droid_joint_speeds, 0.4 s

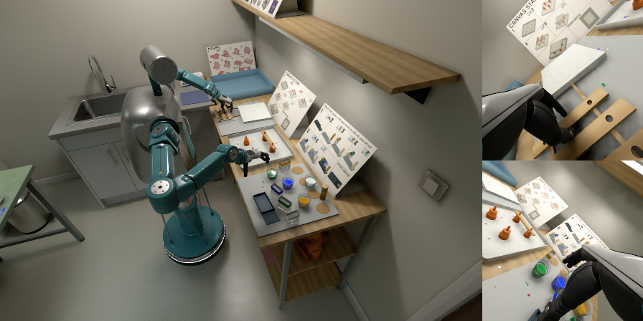R joints 114 100 -110 135 70 -44 22, 403 -344 1072, 19 7 -98, 92 33 21, 96, tips 15 -12 123, 21 106 124, 4 106 125. L joints 99 85 -120 112 50 -36 49, 440 430 928, -1 0 -100, -100 -1 1, 15, tips 15 -26 124, 16 -68 126, 6 -43 74. Torso joints 356. Base. Camera 169 -1118 1832, 16 73 -66, 96 -27 -6

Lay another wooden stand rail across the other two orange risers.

[0.00, 0.00, 0.00, 0.00, 0.00, 0.00, 0.00, 0.00, 0.000, 0.000, 0.000, 0.000, 0.000, 0.000, 0.000, 0.000, 0.000, 0.00, 0.00, 0.00, 0.00, 0.00, 0.00, 0.00, 1.00, 0.000, -0.015, -0.002, 0.000, 0.020, -0.004, 0.000, 0.000, 0.000, 0.000, 0.000, 0.000, 0.000]
